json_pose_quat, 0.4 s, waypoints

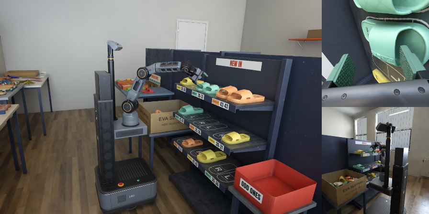R 550 -321 1139, 82 -2 -57, -57 1 -82, 83. Base. Camera -403 -1671 1375, 39 88 -27, 92 -40 3
{"arm": {"position": [0.550, -0.321, 1.139], "rotation": [0.320, -0.620, 0.634, -0.332], "gripper": 0.083}, "base": [0.000, 0.000, 0.000]}

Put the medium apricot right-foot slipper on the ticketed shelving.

{"arm": {"position": [0.486, -0.293, 1.165], "rotation": [0.331, -0.628, 0.630, -0.315]}}
